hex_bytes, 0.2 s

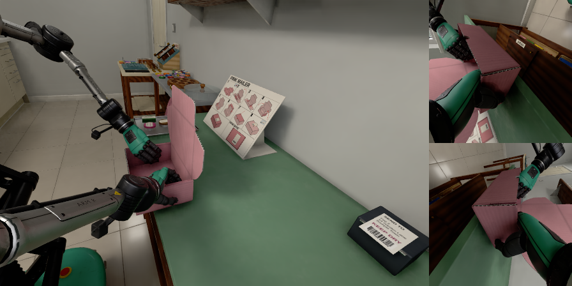R -78 419 415, 58 74 34, -46 -5 89, 17, tips 16 39 121, 21 72 125, 4 70 125, -13 68 122, -28 70 109. L -197 433 632, 54 73 41, -44 -17 88, 4, tips 12 -44 124, 20 -64 124, 4 -62 124, -12 -60 121, -28 -61 109. Base. Camera 457, 5 49 87, 100 -9 0

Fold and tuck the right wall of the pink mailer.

7F77EF7F37D07FC820FEB8018237F77F97E77FA7F57E17FD8007E08027FE7D3800800800800800800800FFF800800800800800800800800800800800800800800800800800800
